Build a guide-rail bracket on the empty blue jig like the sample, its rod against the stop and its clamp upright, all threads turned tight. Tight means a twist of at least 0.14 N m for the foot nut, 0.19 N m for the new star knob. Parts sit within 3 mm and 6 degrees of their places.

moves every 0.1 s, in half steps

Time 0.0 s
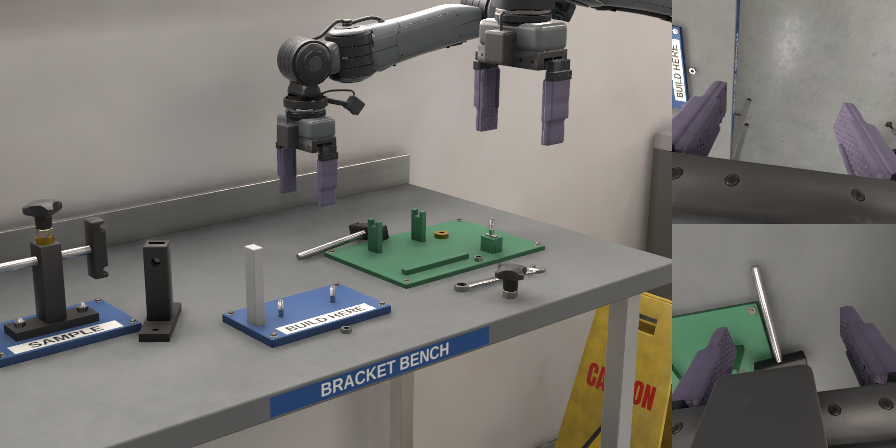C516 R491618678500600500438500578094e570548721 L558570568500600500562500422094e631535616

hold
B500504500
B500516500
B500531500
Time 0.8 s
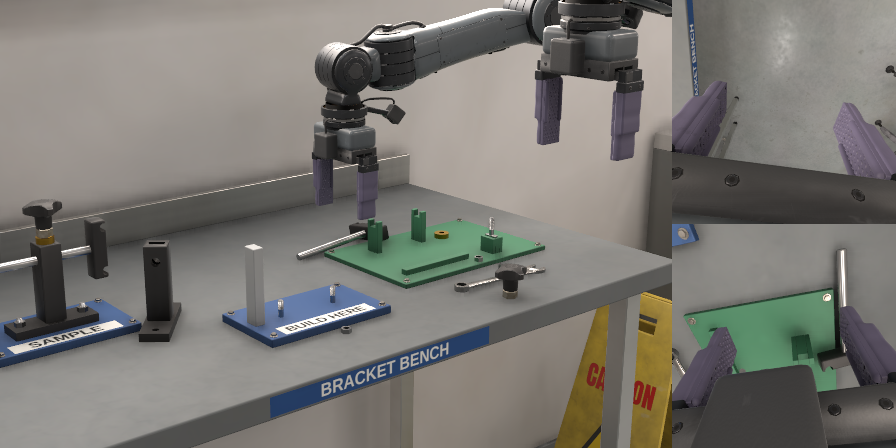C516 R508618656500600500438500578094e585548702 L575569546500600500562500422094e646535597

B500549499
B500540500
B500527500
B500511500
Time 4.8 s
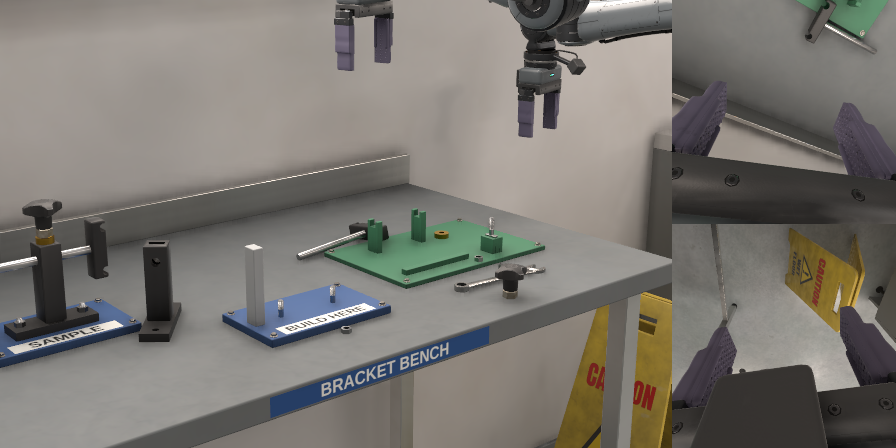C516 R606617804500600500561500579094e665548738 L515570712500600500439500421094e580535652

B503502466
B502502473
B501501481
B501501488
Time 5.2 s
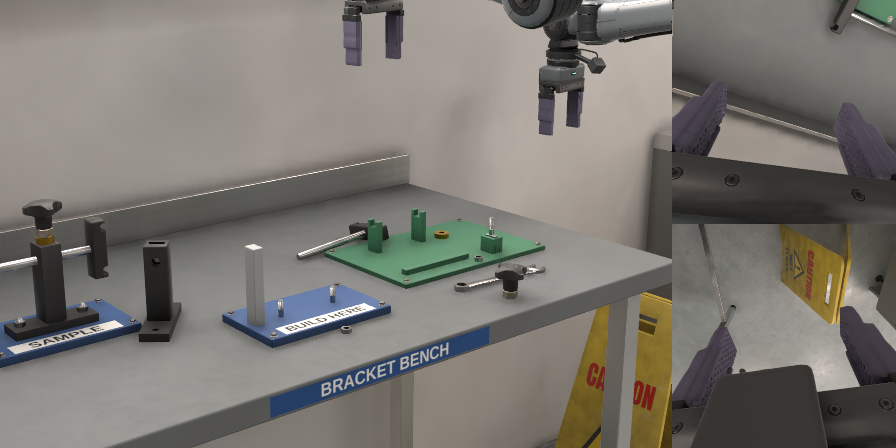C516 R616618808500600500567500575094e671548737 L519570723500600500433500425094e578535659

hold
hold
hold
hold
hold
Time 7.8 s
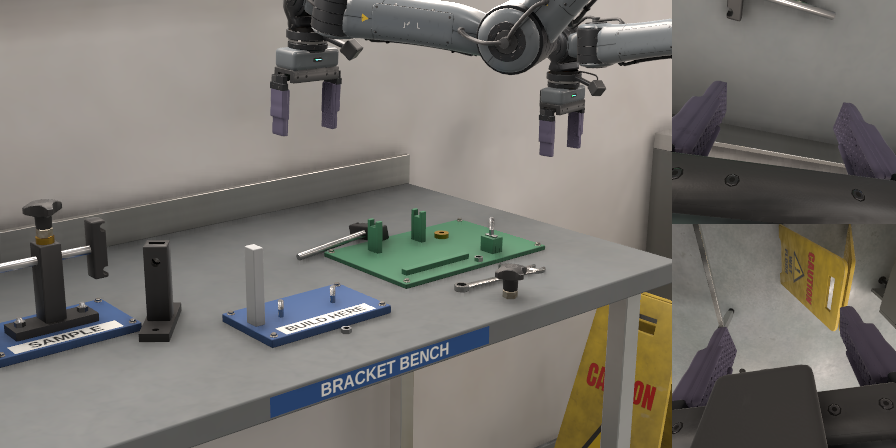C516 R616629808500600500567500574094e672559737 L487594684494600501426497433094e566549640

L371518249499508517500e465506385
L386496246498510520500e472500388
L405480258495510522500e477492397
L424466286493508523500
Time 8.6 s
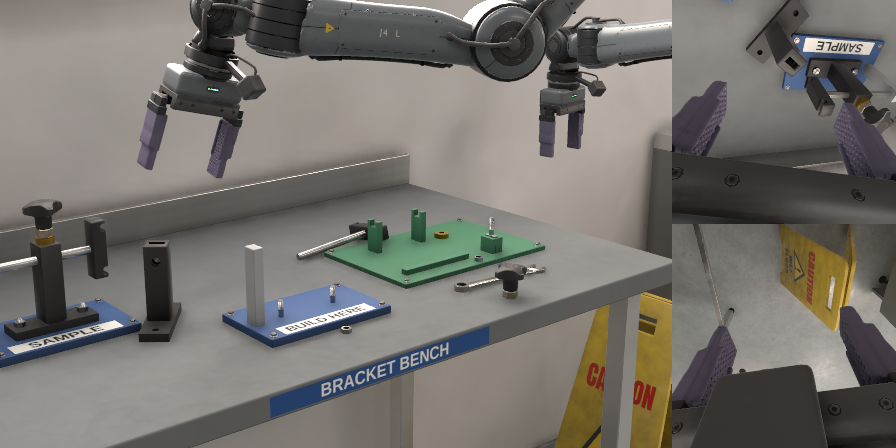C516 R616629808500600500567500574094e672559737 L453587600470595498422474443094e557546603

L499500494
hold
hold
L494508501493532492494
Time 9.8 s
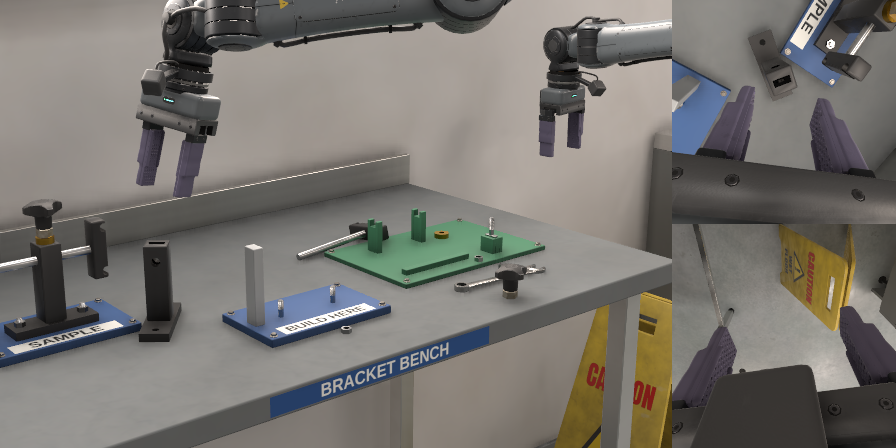C516 R616629808500600500567500574094e672559737 L447594598476597489418486555050e544529595

L489516497476578510500
L487516501476578515500
L487516501478578518500
L489520505482578520500e529508447
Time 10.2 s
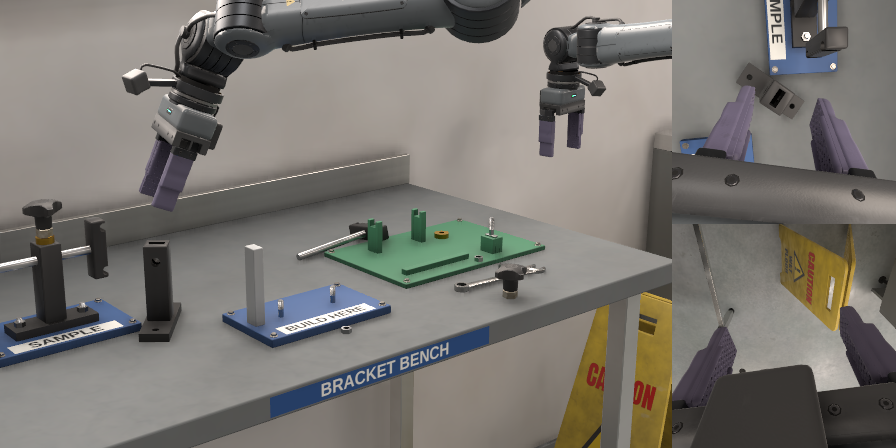C516 R616629808500600500567500574094e672559737 L444597598460591490465495593050e548530586

L491520505486572520500e528506450
L496512505492544514500
L498502501499516505500
hold
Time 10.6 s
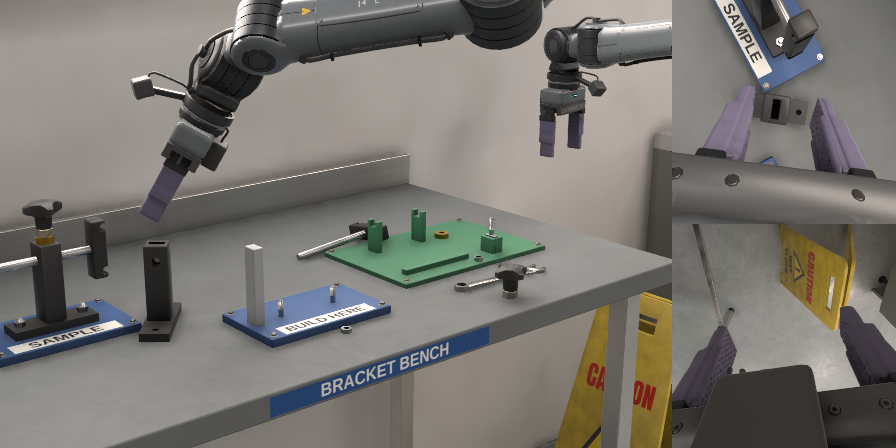C516 R617629808500600500567500574094e672559737 L443600599449586500500500600050e552530579

L499500498500498500500
hold
hold
L499512498
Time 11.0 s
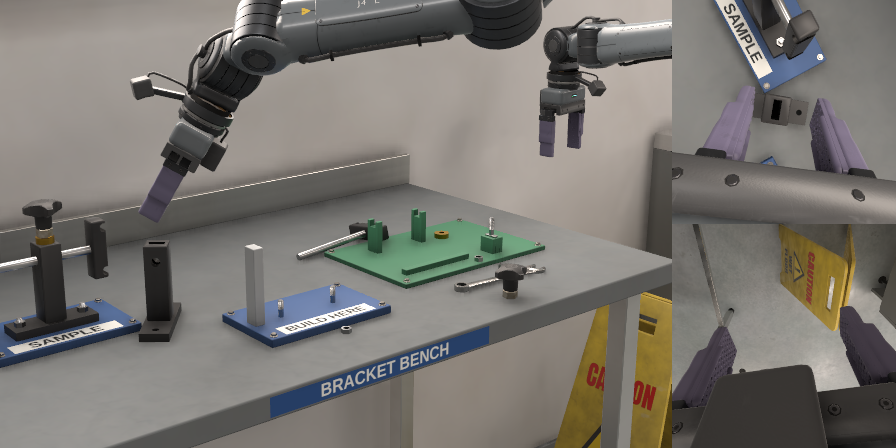C516 R616629808500600500567500574094e672559737 L443600598449586500499500600050e552530579

L501526497
L502542496
L501552497
L496548498
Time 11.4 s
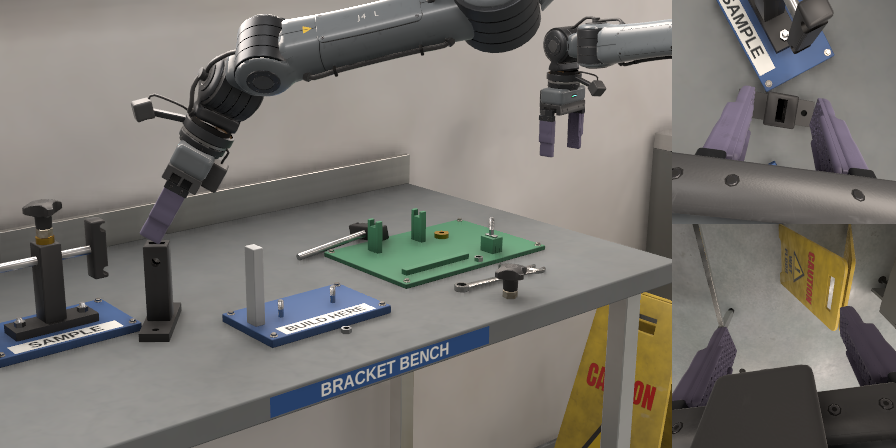C516 R616629808500600500567500574094e672559737 L443609598450586500499500600050e552532582

L495538499
L497526499
L500514500
hold
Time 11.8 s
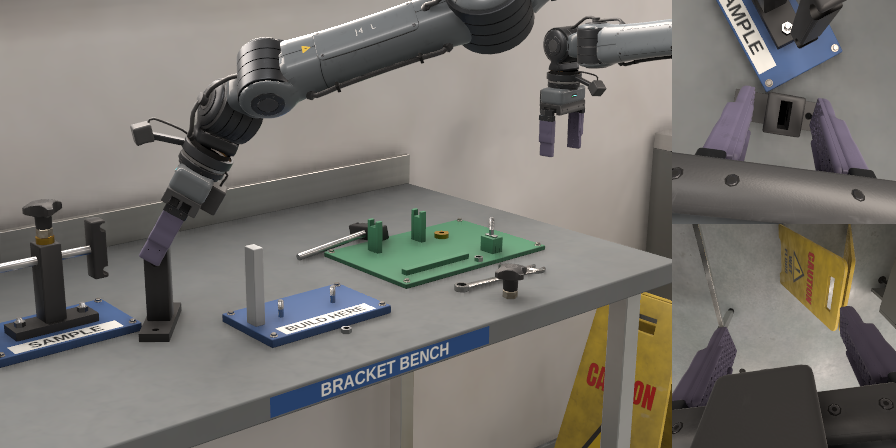C516 R616629808500600500567500574094e672559737 L443615598450586500499500600050e550533586

hold
L500500500500500500460
L500500500500500500460
L500500500500500500460
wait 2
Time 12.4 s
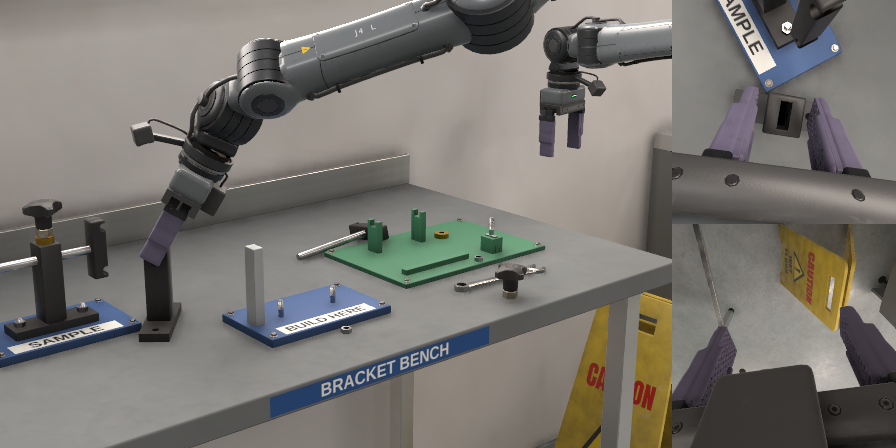C516 R616629808500600500567500574094e672559737 L443615598449586500499500600037e550533586

L500500500500500500463
hold
hold
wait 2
L509482511500504500500
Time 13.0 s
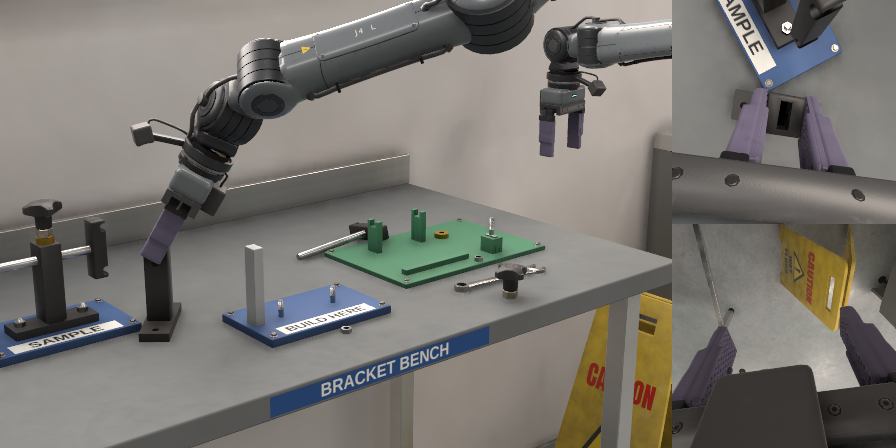C516 R616629808500600500567500574094e672559737 L443614598450586500499500600030e550533586

L523464526500512500500
L548454544500526500500e536506440
L572454561500540500500e546504433
L591460564500550500500e547494427
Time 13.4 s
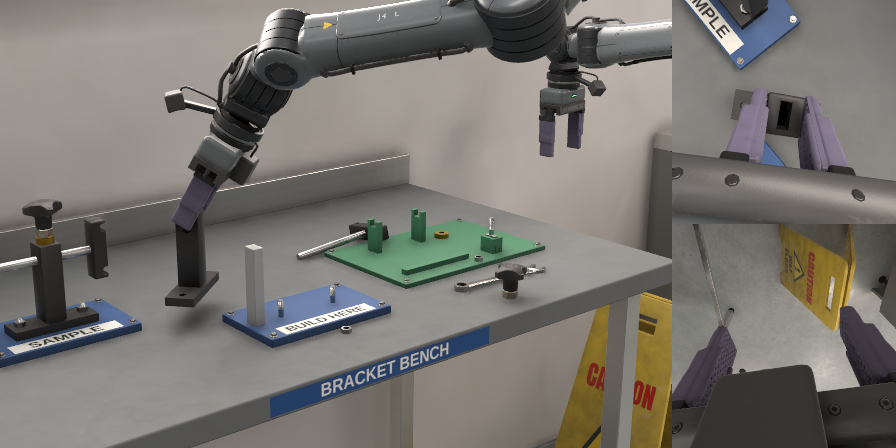C516 R617629808500600500567500574094e672559737 L455605609450586511522500598030e558534574

L600468561500554500500e544484429
L607474550500556500500e545478431
L612482535502558499500e547472432
L610494501502556499500e552468431
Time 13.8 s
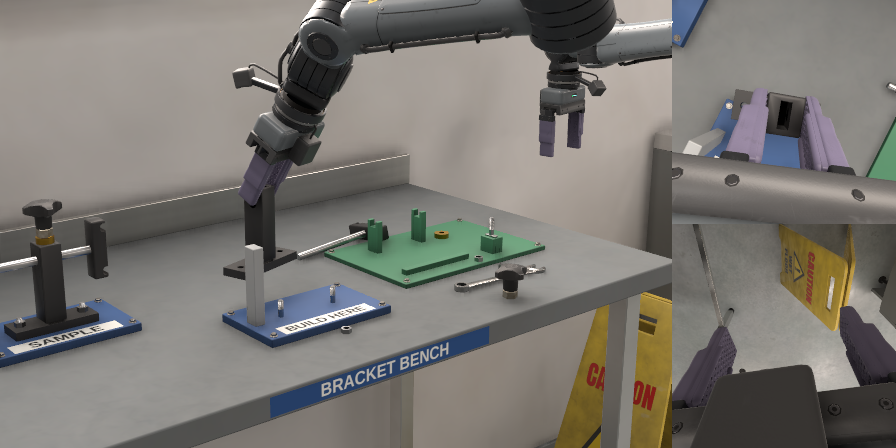C516 R616629808500600500567500574094e672559737 L479600618459586530560500580030e568529559

L600502468500550500500e557468435
L569508449500538500500
L536512448502526499500
L511508468500514500500
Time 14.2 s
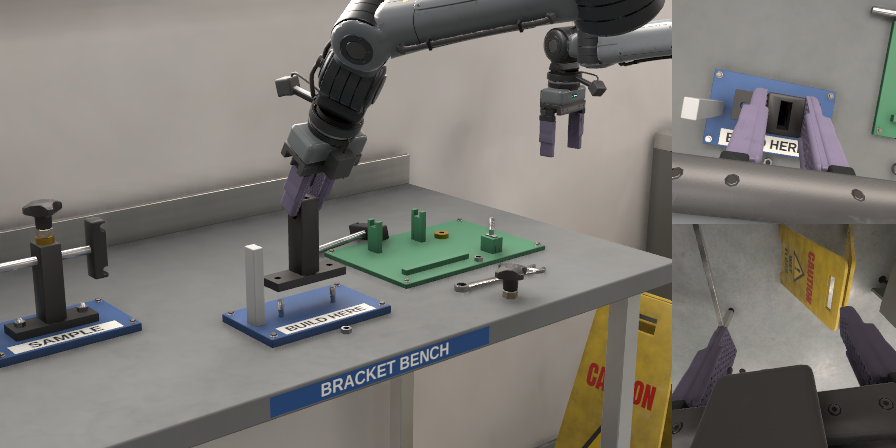C516 R617629808500600500567500574094e672559737 L492602608468586539578500563030e578523548

L502502487
L499498498500500500500
hold
L499500498
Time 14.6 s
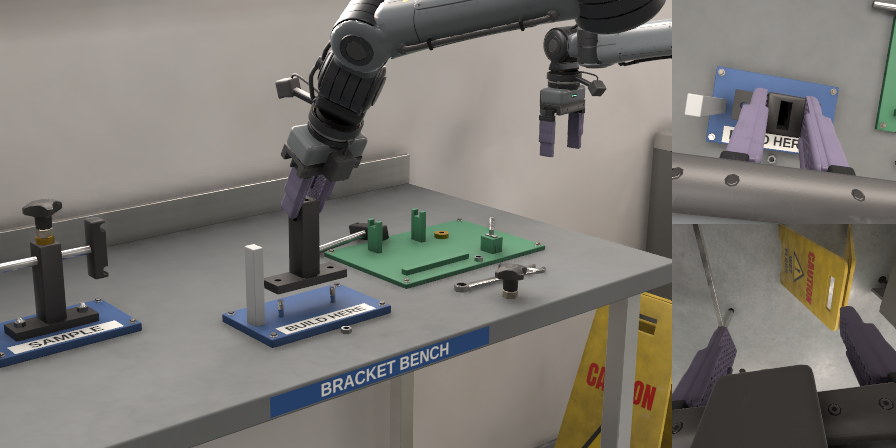C516 R616629808500600500567500574094e672559737 L492602607469586539578500562030e578523548

L499504498
L502508496
L504512495
L504514495502498499500
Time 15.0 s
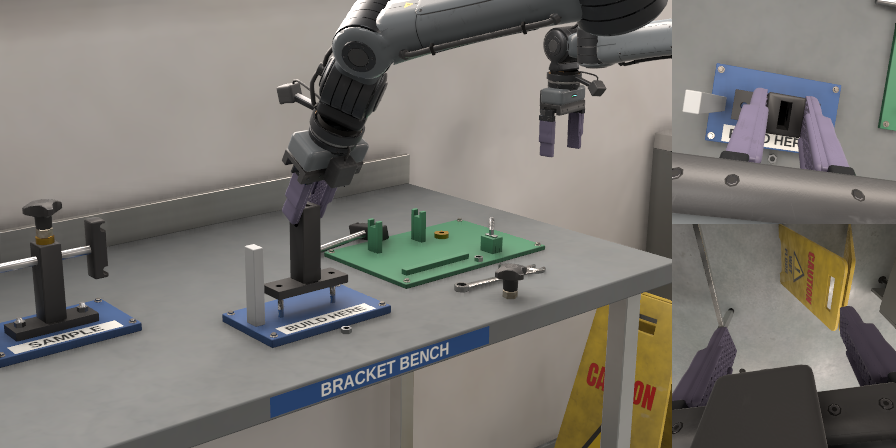C516 R616629808500600500567500574094e672559737 L492604606469586540578500562030e578523548

L502516496
L501520497500500500500
L500522500
L498524501
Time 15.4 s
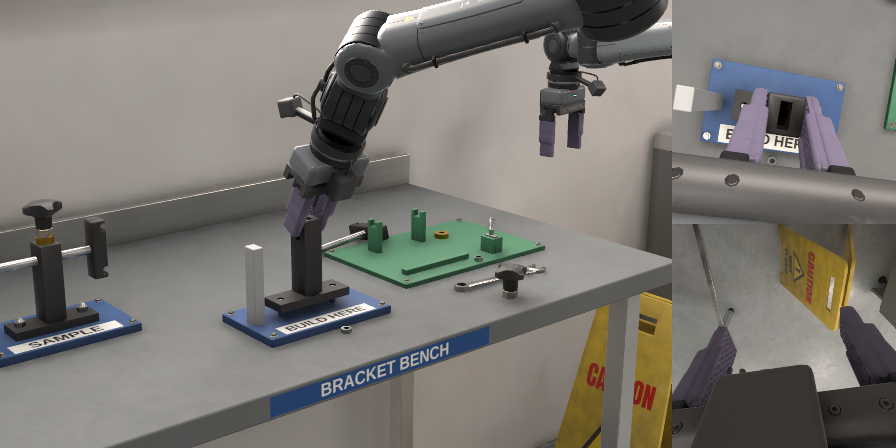C516 R616629808500600500567500574094e672559737 L493609606469586540578500563030e578525549

L500522500
L500514500
L500506500
hold
hold
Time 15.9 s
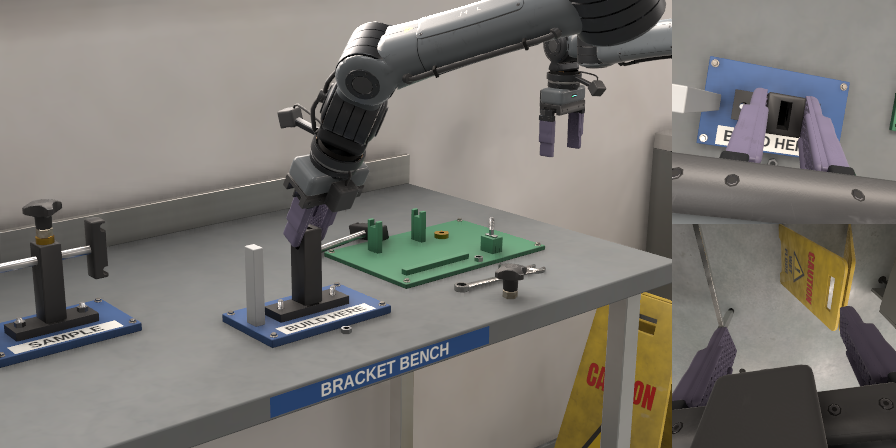C516 R616629808500600500567500574094e672559737 L492612606469586540578500563030e578526550

hold
L500502500500500500514
hold
hold
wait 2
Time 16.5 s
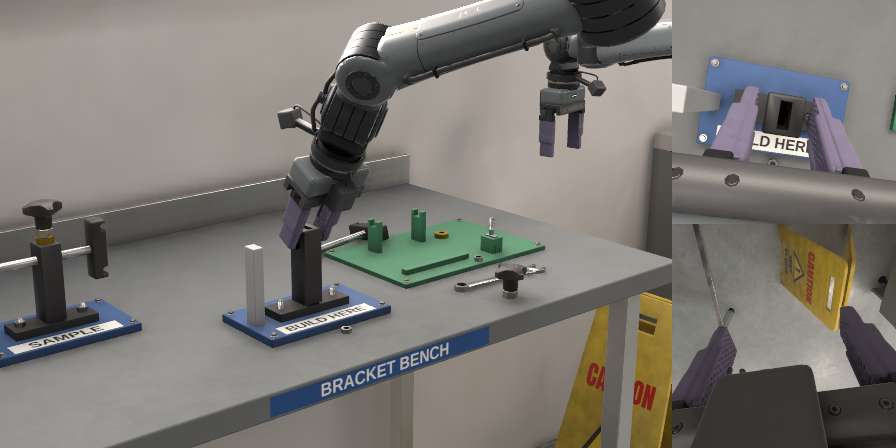C516 R616629808500600500567500574094e672559737 L492612606469586540578500563044e578526550

hold
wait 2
L500478500
L502458496500500500497
L517464478505506504500
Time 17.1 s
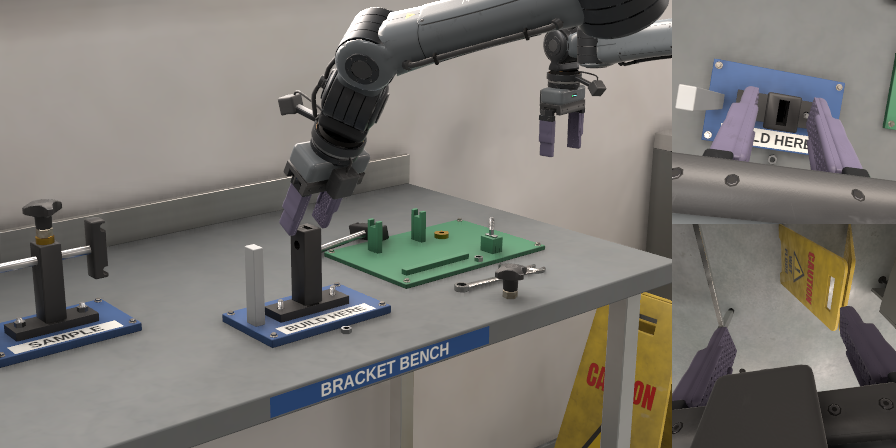C516 R616629808500600500567500574094e672559737 L493606605468586540578500562044e579524548

L533488459511512507500e554500474
L548524445516518511500
L551550441521522515492
L548570445524522516500
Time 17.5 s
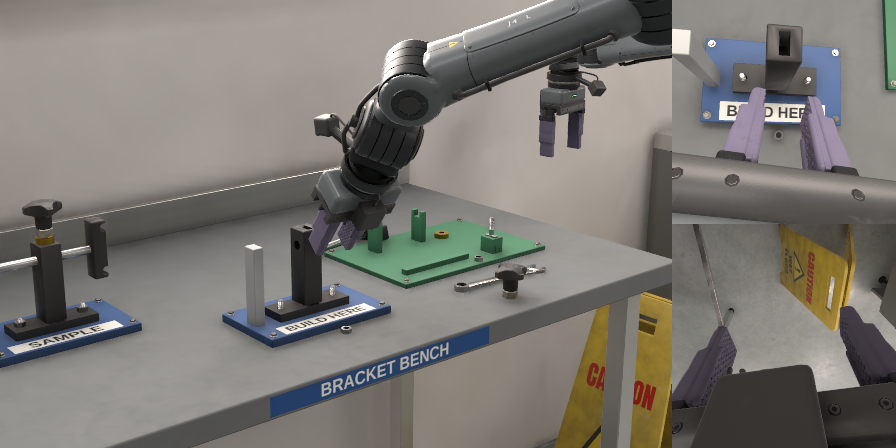C516 R616629808500600500567500574094e672559737 L503613593468577556586500550033e591525543

L542578453524522513500
L527570472520518509500e473508514
L512554486511512507500e462500514
L505530492505506504500e476500510
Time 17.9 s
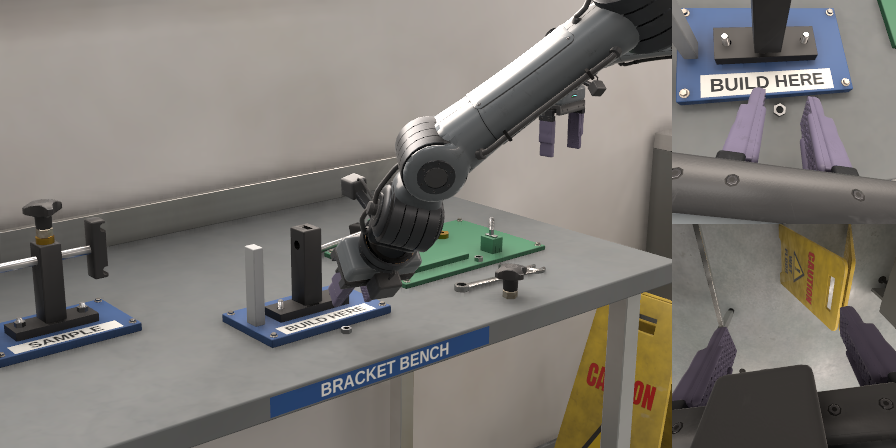C516 R616629808500600500567500574094e672559737 L508627588470567568592501540033e587528546

Le492500502
hold
hold
L495512508500494500494
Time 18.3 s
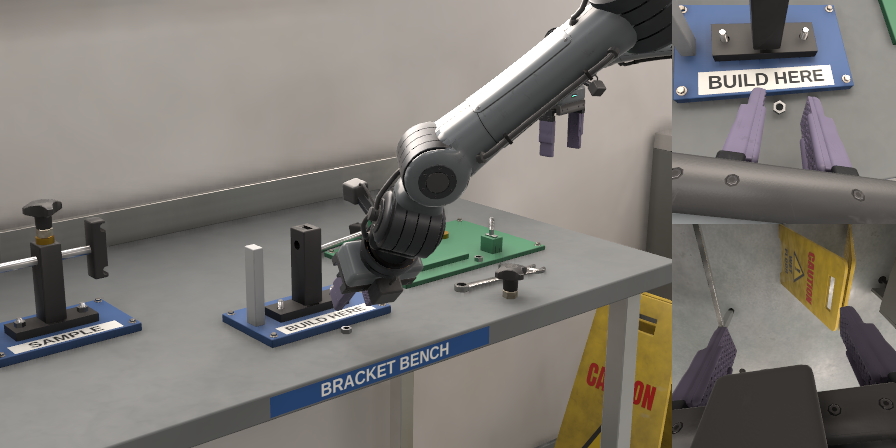C516 R616629808500600500567500574094e672559737 L508627588470567568592501540033e586527546

L493524511500488500492e502512508
L493534516500488500500
L492536517500492500500
L492532517
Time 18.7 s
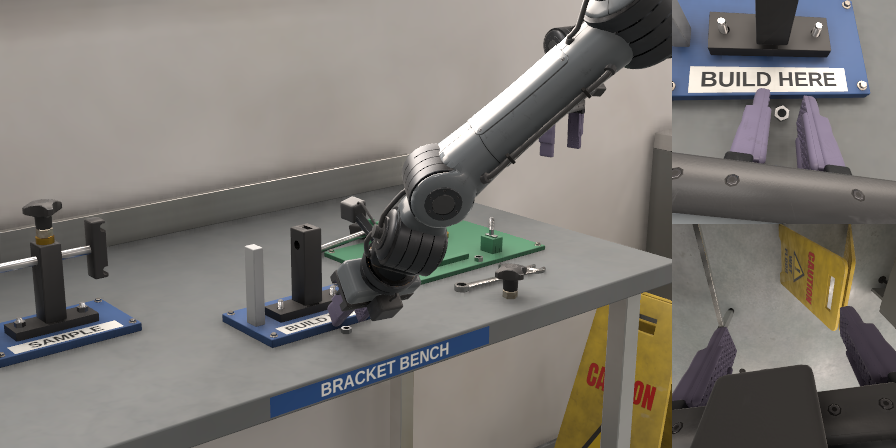C516 R616629808500600500567500574094e672559737 L507634591465566566588500547025e586532550

R500500500 L494522513
L497514507
L501510502
L500504500
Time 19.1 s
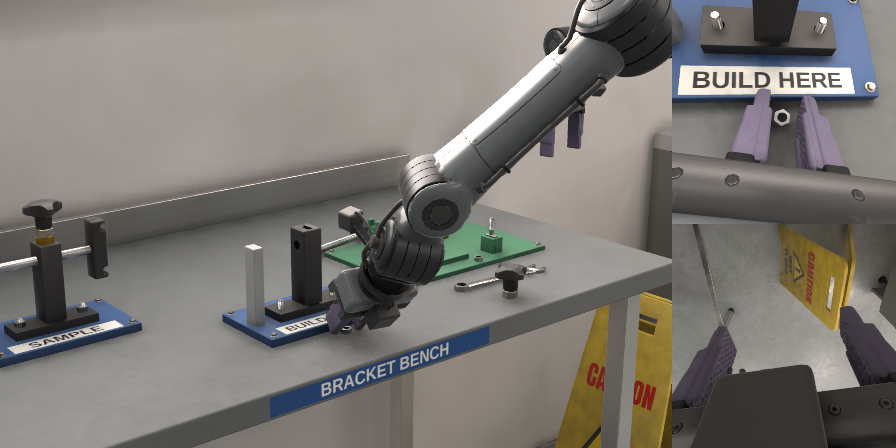C516 R616629808500600500567500574094e672559737 L506637593465566566588501547025e584535553

hold
L500500500
L500500500500500500475
hold
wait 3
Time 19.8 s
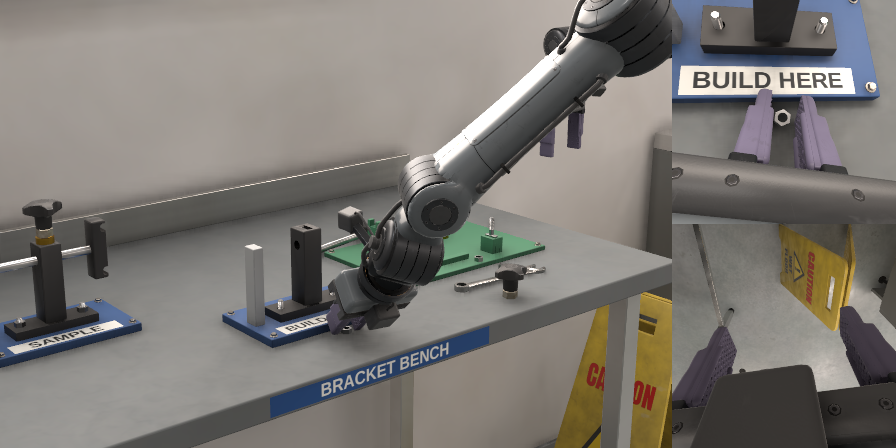C516 R616629808500600500567500574094e672559737 L506637593465566566588501547015e584535553

hold
hold
hold
L500470500
L501436502500498500500
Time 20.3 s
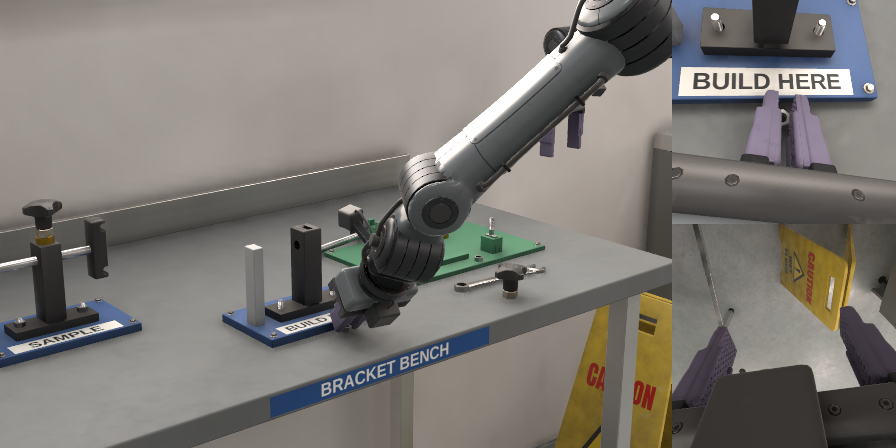C516 R616629808500600500567500574094e672559737 L506635593465566566588500547012e585533551

L499404503500492500500
L498384508502488499500
L496376521502484499500
L495384534500480500500e561476473
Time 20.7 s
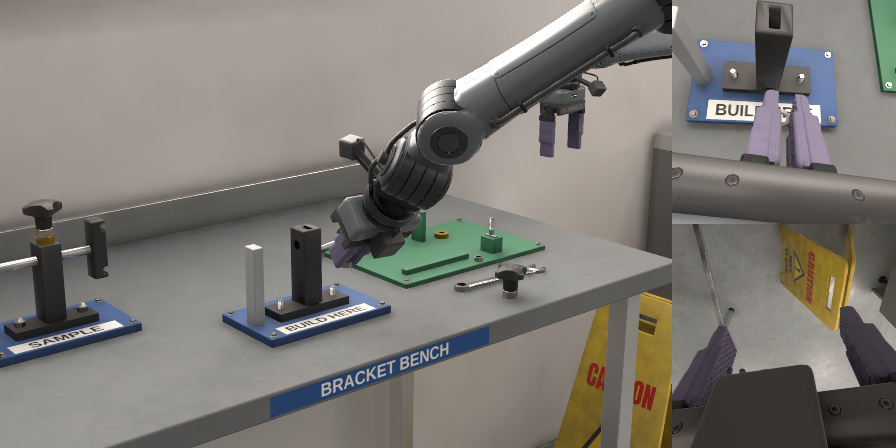C516 R616629808500600500567500574094e672559737 L506611595460567562584500554012e595520540

L494436555501478502500e554526500
L494500571503476501500e528556523
L495562561503478501500e509570539
L496600535500482500500e496566544
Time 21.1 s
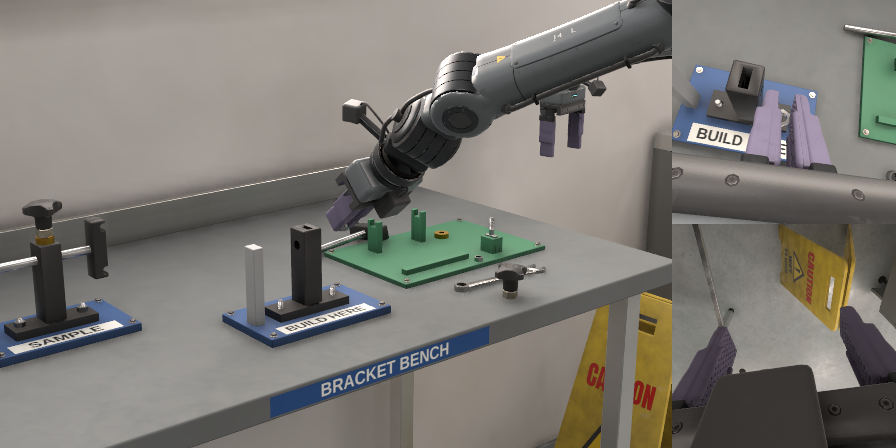C516 R616629808500600500567500574094e672559737 L504609607449566555574500568012e602529543

L498604515500486500500e490554541
L499582505500492500500e492540533
L500546500
hold
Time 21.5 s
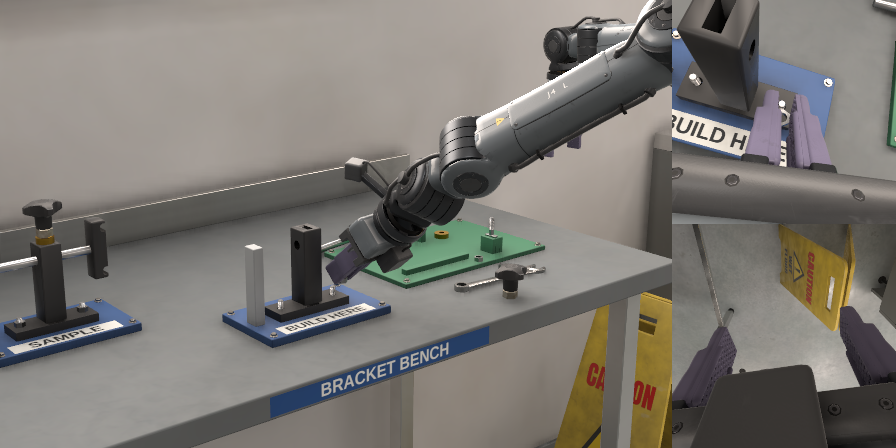C516 R617629808500600500567500574094e672559737 L504626610446566552569500572012e601539550

hold
hold
L498500504
L494502506
